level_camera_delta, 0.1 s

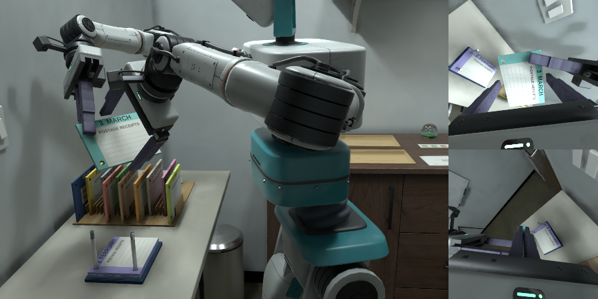R -276 222 887, 19 70 -69, -52 67 53, 5. L -216 243 905, -52 67 53, -47 -75 48, 122. Base. Camera 505, -1 29 96, 100 3 0

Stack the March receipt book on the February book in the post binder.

R500500500500500500495 L500500500500500500481 B500500500
